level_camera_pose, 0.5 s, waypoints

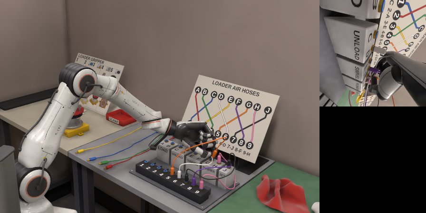R 234 782 1458, 68 41 -60, 65 4 76, 0, tips 20 56 152, 25 82 161, 9 63 91, -14 60 81, -31 59 74. Base. Camera 890, 1 36 93, 100 -2 0
R559695615568541440565504576000t500500500i500500500m500500500r500500500l500500500 B500500500

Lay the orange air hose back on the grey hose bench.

R559694615570538440566499576008t504489502i500506495m499499517r500497511l502497511
